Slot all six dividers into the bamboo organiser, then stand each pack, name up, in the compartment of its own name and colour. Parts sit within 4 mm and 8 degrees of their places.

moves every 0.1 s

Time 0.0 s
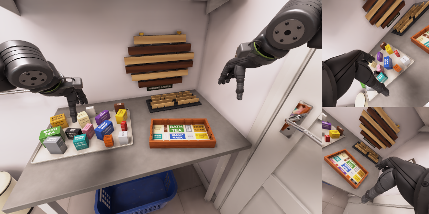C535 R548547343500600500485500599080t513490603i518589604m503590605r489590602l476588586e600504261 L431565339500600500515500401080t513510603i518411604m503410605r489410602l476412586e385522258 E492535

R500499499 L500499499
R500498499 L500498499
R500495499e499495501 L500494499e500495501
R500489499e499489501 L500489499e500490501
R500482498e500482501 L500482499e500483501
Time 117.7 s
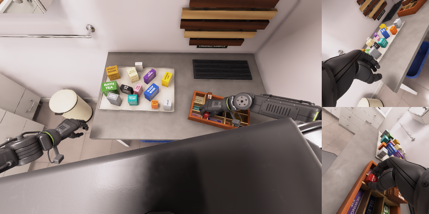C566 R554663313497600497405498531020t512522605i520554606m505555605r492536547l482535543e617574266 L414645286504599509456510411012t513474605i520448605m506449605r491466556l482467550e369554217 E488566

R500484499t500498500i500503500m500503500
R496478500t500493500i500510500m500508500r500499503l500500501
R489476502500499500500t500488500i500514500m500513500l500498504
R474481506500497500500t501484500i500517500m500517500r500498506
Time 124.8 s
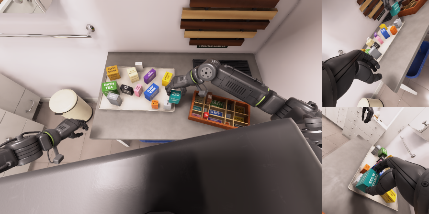C566 R517643330493600495402494517044t513509605i520565605m506565605r491535547l482535543e596595283 L414645286504599509456510411012t513474605i520448605m506449605r491466556l482467550e369554217 E488566

R584502489498508503500
R581504490498508502500
R570512491498507501500
R556520493498505501500
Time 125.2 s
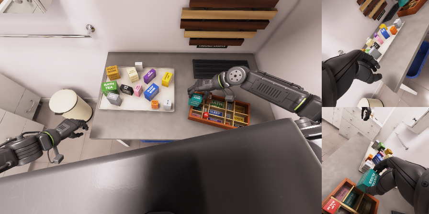C566 R541645327490599493404492525044t513509605i520565605m506565605r491536547l482535543e612581273 L414645286504599509456510411012t513474605i520448605m506449605r491466556l482467550e369554217 E488566

R537523495
R521521497500502500500
R510514498
hold
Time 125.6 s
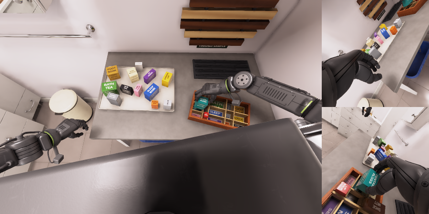C566 R548651326489599493404491527044t513509605i520565605m506565605r491536547l482535543e614580270 L414645286504599509456510411012t513474605i520448605m506449605r491466556l482467550e369554217 E488566

hold
hold
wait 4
Rt502513499m499494499r500501500
R499499499
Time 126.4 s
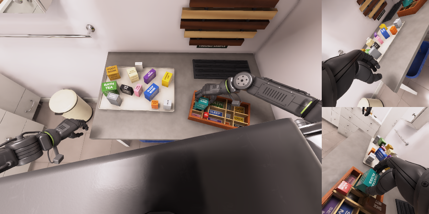C566 R549652326489599493404492527044t513509605i520565605m506565605r491536547l482535543e614580269 L414645286504599509456510411012t513474605i520448605m506449605r491466556l482467550e369554217 E488566

hold
hold
hold
hold
R498501499499500499500
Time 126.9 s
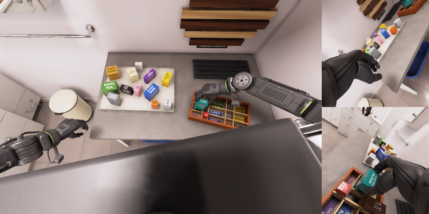C566 R548652326489599493404492527044t514509605i520565605m505565605r491536547l482535543e614580269 L414645286504599509456510411012t513474605i520448605m506449605r491466556l482467550e369554217 E488566

R497502499498500499500
R497503499
R498504499
R499504499t500514498
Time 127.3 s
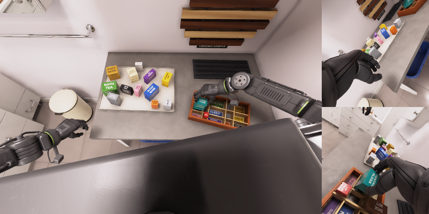C566 R547653326490599491404493527044t514509605i520565605m505565605r491536547l482535543e613581270 L414645286504599509456510411012t513474605i520448605m506449605r491466556l482467550e369554217 E488566

R500504499
hold
R502502500t500513499
R503501501
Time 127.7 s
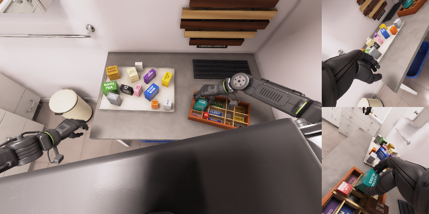C566 R548654326490599492404493527044t513509604i520565605m505565605r491536547l482535543e612582270 L414645286504599509456510411012t513474605i520448605m506449605r491466556l482467550e369554217 E488566

R504501501
R503501501
R502503500
R499507498501500498500
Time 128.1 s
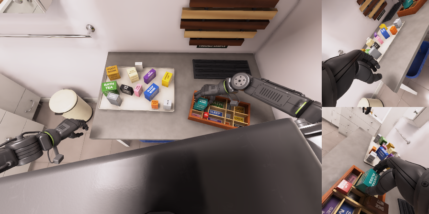C566 R548655327490599491404493527044t513509605i520565605m505565605r491536547l482535543e612582270 L414645286504599509456510411012t513474605i520448605m506449605r491466556l482467550e369554217 E488566

R497510497503500495500
R495514496504500493500
R494515495505501493500
R494516495505500493500
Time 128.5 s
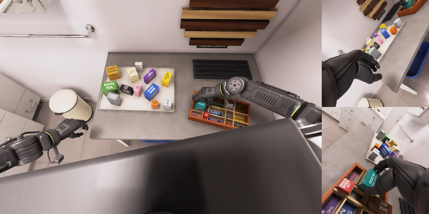C566 R547659326496600495404498527044t513509605i520565605m505565605r491536547l482535543e611584270 L414645286504599509456510411012t513474605i520448605m506449605r491466556l482467550e369554217 E488566

R496515496504500495500
R498512497
R499508498
R500505499
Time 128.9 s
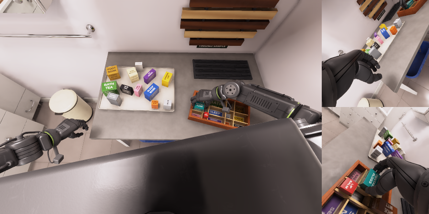C566 R546663325500600498404501527044t513509605i520565605m505565605r491536547l482535543e610586270 L414645286504599509456510411012t513474605i520448605m506449605r491466556l482467550e369554217 E488566

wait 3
R500499499
hold
hold
Rt500507500i500497500m500497500
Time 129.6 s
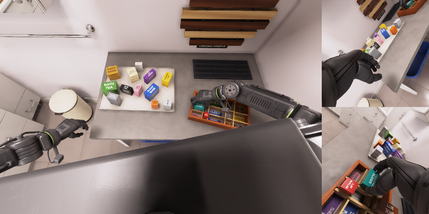C566 R546664325500600498404501527044t513509605i520565605m505565605r491536547l482535543e610587270 L414645286504599509456510411012t513474605i520448605m506449605r491466556l482467550e369554217 E488566

R500498499t500499500i500499500m500499500
R500497499i500501500m500501500
R500496499t500499500i500502500m500502500
R501491499t500499500i500503500m500503500
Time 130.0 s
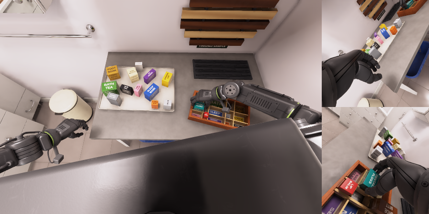C566 R546663325500600498404501527048t513506605i520567606m505567606r491536547l482535543e610586270 L414645286504599509456510411012t513474605i520448605m506449605r491466556l482467550e369554217 E488566

R500486500t500498500i500503500m500503500
R496480500t500497500i500506500m500505500r500498502l500500502
R490477501t500499500r500499503l500499503
R477482502500498500500t500501500r500498505l500498505
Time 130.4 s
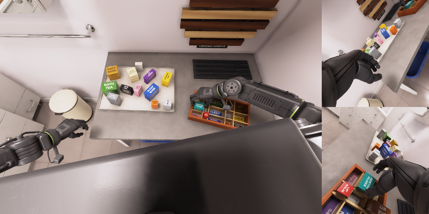C566 R545657326501600498404501527056t513504605i520573606m505572606r492535549l482534545e611584270 L414645286504599509456510411012t513474605i520448605m506449605r491466556l482467550e369554217 E488566

R463489503501497500500r500500504l500500503
R446495505501495500500r500500502l500500503
R434498507501494500500r500500502
R428499507501493501500
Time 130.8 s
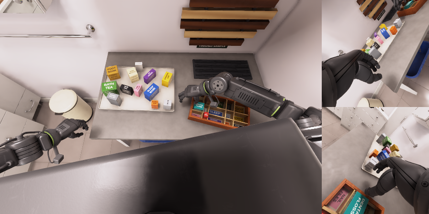C566 R528655327501600499403501522055t513505605i520573606m505573606r492534553l482533548e604591275 L414645286504599509456510411012t513474605i520448605m506449605r491466556l482467550e369554217 E488566

R428499507501493501500r500500502l501500501
R438503506501494501500
R451508504501495500500r500500501
R468512502l500499501
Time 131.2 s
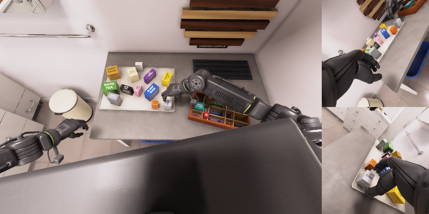C566 R511656329500600499401501516055t513505605i520573606m505573606r492534555l482533549e591601281 L414645286504599509456510411012t513474605i520448605m506449605r491466556l482467550e369554217 E488566

R483513500r500499501
R493510500
hold
hold
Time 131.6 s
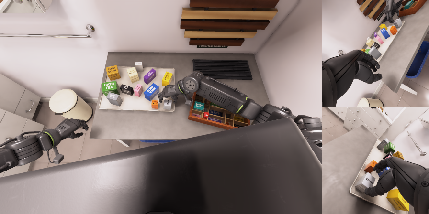C566 R506660330501600500401501515055t513505605i520573606m505573606r492534556l482532550e586604283 L414645286504599509456510411012t513474605i520448605m506449605r491466556l482467550e369554217 E488566

hold
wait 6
R502502499500501501500t500501500i499500500m500499500
R502505500t500506500i499498500m500497499r500500499l500501499
R502510500t500502500i500499500m500498500r500501500l500501500
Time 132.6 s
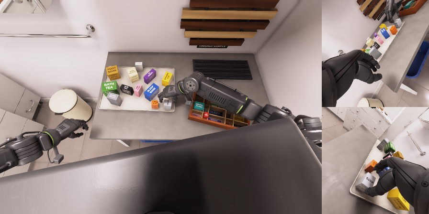C566 R506661330500600500401500516052t513507605i520573606m505572605r492534555l482533550e586604282 L414645286504599509456510411012t513474605i520448605m506449605r491466556l482467550e369554217 E488566

R502513499501501500500t500503500i500499500m500498500
R502513499t500499500i500498500m500501500r500500501
R501511499m500501500
Ri500499500l501499500
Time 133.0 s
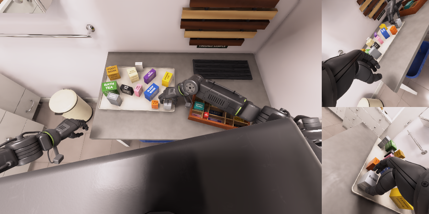C566 R507665330500600500401500517050t513508605i520571606m505571605r492534556l482533550e585605281 L414645286504599509456510411012t513474605i520448605m506449605r491466556l482467550e369554217 E488566

hold
hold
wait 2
R501500499t500505500i500495500m500495500
R501501499
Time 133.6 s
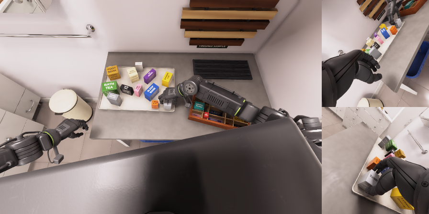C566 R507666330500600500401500517050t513508605i520570606m505571605r492534556l482532550e585605281 L414645286504599509456510411012t513474605i520448605m506449605r491466556l482467550e369554217 E488566

Rm500495500
Rt499504500i500495500m500495500
Rt499504500i500495500m500495500
Rt499500500i500494500m500499500
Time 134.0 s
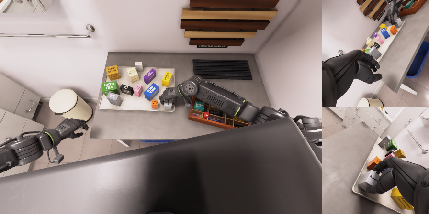C566 R507666330500600500401500517039t513513605i520565606m505565605r492534556l482532550e585605281 L414645286504599509456510411012t513474605i520448605m506449605r491466556l482467550e369554217 E488566

Rt500504499i500498499m500498499r500500499
Rt501510498i499497499m500496498r500500498l500501499
Rt502517497i499495499m500493498r500500497l500500498
Ri499493499
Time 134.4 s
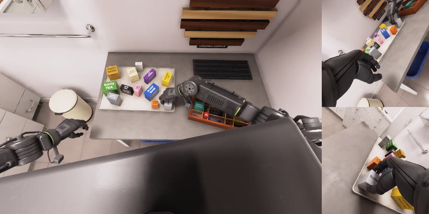C566 R507666330500600500401500517037t513514604i520564605m505564605r492534554l482533549e585605281 L414645286504599509456510411012t513474605i520448605m506449605r491466556l482467550e369554217 E488566

Ri500492499m500492499r500500497l501500498
R500498499m500492498l501500498
R500492499r500500498
R501484499r500500498l500500498
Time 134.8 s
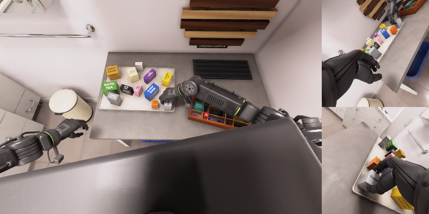C566 R507666330500600500401500517036t513514604i520563605m506564605r492534552l483533547e585605281 L414645286504599509456510411012t513474605i520448605m506449605r491466556l482467550e369554217 E488566

R504471499500502500500
R509459498499505500500t501515497r500500498l500500498
R520450496499511500500
R532446493498518500500
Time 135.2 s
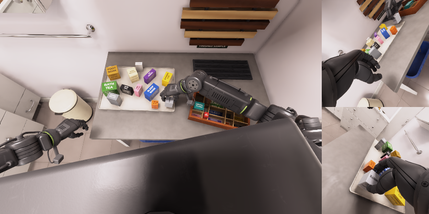C566 R509655329500600500402500521036t513514604i520563605m506564605r492533549l482533544e590602281 L414645286504599509456510411012t513474605i520448605m506449605r491466556l482467550e369554217 E488566

R548452490497527499500r500501499l500501499
R560460487496535499500
R568474486496540499500
R571485485496542500500r499501499l500501499
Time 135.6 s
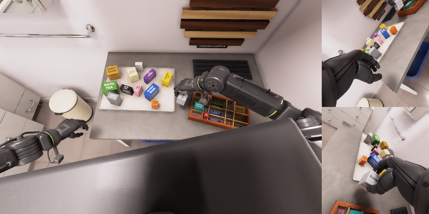C566 R525641326501600496415502552036t513514604i520563605m506564605r492534548l482534544e605592273 L414645286504599509456510411012t513474605i520448605m506449605r491466556l482467550e369554217 E488566

R572494485496542500500
R573498485496542500500e537449460
R573499486497542500500e530450460
R572499486497542501500r500501499e521461455
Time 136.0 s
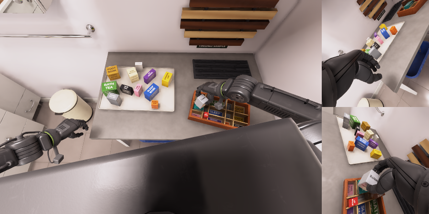C566 R547640322497600493446505584036t513514604i520563605m506564605r491535548l482535543e618576260 L414645286504599509456510411012t513474605i520448605m506449605r491466556l482467550e369554217 E488566

R572499485497543501500
R573501485497543501500
R575506484497543501500e488515428
R573514484497541501500e480524432
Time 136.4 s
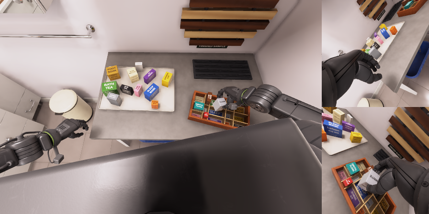C566 R569640318491599492488507599036t513514604i520563605m506564605r491536547l482535543e620572242 L414645286504599509456510411012t513474605i520448605m506449605r491466556l482467550e369554217 E488566

R563525485498536501500e477527447
R550533488498529501500e479526465
R534532491499519500500
R520527495499511500500
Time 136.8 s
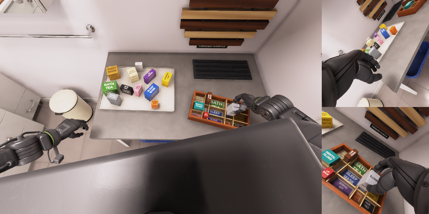C566 R586648315486599493522509597036t513514604i520563605m506564605r491536547l482535543e613580229 L414645286504599510456510411012t513474605i520448605m506449605r491466556l482467550e369554217 E488566

R509516497
hold
hold
R501501499
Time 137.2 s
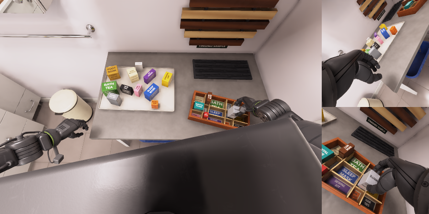C566 R588652314486599494526510596036t513514604i520563605m506564605r491536547l482535543e612582227 L414645286504599509456510411012t513474605i520448605m506449605r491466556l482467550e369554217 E488566

hold
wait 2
R500500500500501500500
R500502500500502500500
R500504500
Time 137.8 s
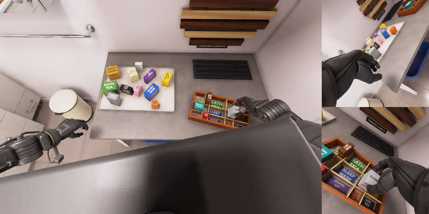C566 R588653314486599494527510596036t513514604i520563605m506564605r491536547l482535543e612582227 L414645286504599509456510411012t513474605i520448605m506449605r491466556l482467550e369554217 E488566

R500506500
R500506500
R501505500
hold
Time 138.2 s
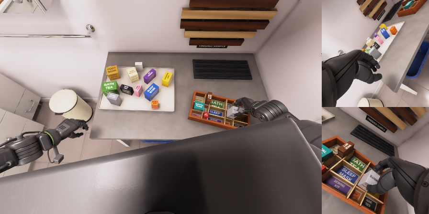C566 R588654315486599494528510596036t513514604i520563605m506564605r491536547l482535543e611584228 L414645286504599509456510411012t513474605i520448605m506449605r491466556l482467550e369554217 E488566

R502502500
R503501501
R504501501
R503502501
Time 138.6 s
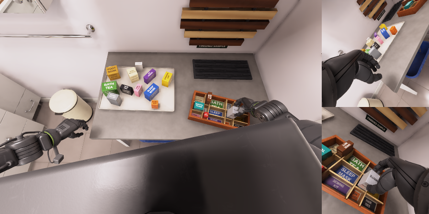C566 R589655315486599494528510596036t513514604i520563605m506564605r491536547l482535543e611584228 L414645286504599509456510411012t513474605i520448605m506449605r491466556l482467550e369554217 E488566

R502503500
R499507499501500497500
R496510498502501494500
R494514497504501492500
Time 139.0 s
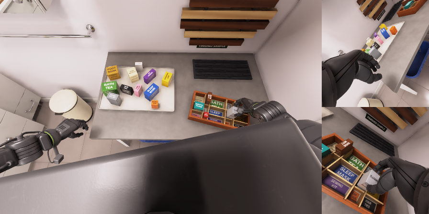C566 R589656315488599494528509596036t513514604i520563605m506564605r491536547l482535543e610586228 L414645286504599509456510411012t513474605i520448605m506449605r491466556l482467550e369554217 E488566

R493515496504501490500
R493516496504500491500
R494515497503500493500
R496512498
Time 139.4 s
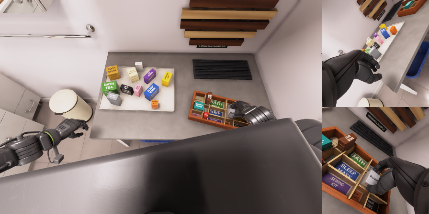C566 R587662314498600499529502596036t513514604i520563605m506564605r491536547l482535543e603593225 L414645286504599509456510411012t513474605i520448605m506449605r491466556l482467550e369554217 E488566

R498509499501500498500
R500505500501500499500
hold
hold
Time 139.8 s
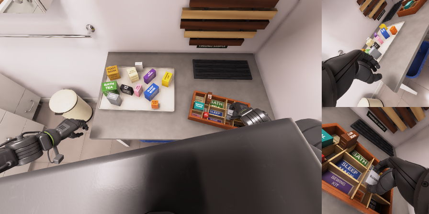C566 R587664314500600500529500596036t513514604i520563605m506564605r491536547l482535543e601595224 L414645286504599509456510411012t513474605i520448605m506449605r491466556l482467550e369554217 E488566

hold
hold
R500499499t501508499i499496499m500496499
R500498499t500501500i500499500m500499500
Rt500499500i500501500m500501500
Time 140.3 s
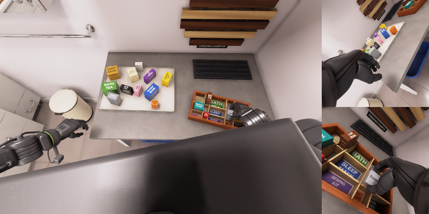C566 R587664314500600500529500596038t513513604i520564605m506564605r491536547l482535543e601595224 L414645286504599509456510411012t513474605i520448605m506449605r491466556l482467550e369554217 E488566

R501496499t500499500i500502500m500502500
R501491500t500498500i500503500m500502500
R500483500t500498500i500503500m500503500
R495473501500497500500t500497500i500504500m500503500
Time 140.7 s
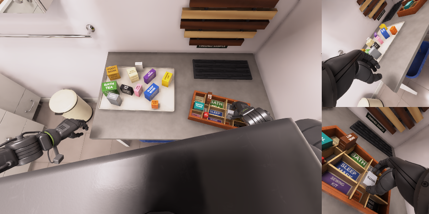C566 R587661314500600500529500596043t513511604i520567605m506567605r491536547l482535543e602593224 L414645286504599509456510411012t513474605i520448605m506449605r491466556l482467550e369554217 E488566

R488466501500494500500r500498502l501498502e516481504
R474470504500486500500r500498505l500499504
R458479507500478500500r500499504
R441489510500469500500l500500502
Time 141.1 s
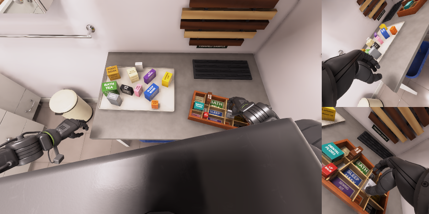C566 R578653316501600500514500599047t513509604i520569605m506569605r492534551l482533546e607589226 L414646286504599510456510411012t513474605i520448605m506449605r491466556l482467550e369555217 E488566

R428495512500462500500t499500500r500500502l500500503
R420498513500458501500
R418499513500456501500r500500502
R417499513499456501500r500500502
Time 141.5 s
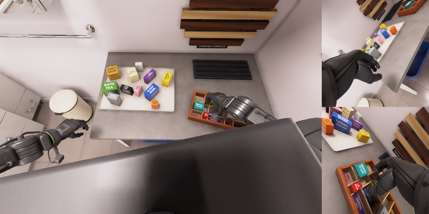C566 R554652320501600500470500596047t512509604i520569605m506569605r492534553l482533549e610590241 L414646286504599509456510411012t513474605i520448605m506449605r491466556l482467550e369555217 E488566

R417499513500456501500l501500501
R417499513500455501500r500500502
R417499514500455501500
R416499514500455501500
